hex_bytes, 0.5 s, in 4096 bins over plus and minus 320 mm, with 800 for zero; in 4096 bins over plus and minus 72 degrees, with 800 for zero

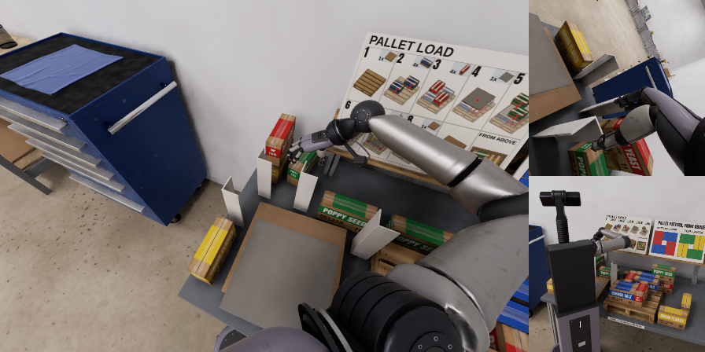R 120 463 403, -4 99 13, -100 -5 8, 72, tips 12 -4 105, 17 79 107, 3 83 106, -10 83 102. Base. Head -23 53. Camera 729, 0 80 60, 100 0 0

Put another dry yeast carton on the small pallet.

50096388687677B92B1AE800800800800800800800800800800800800800800800800800
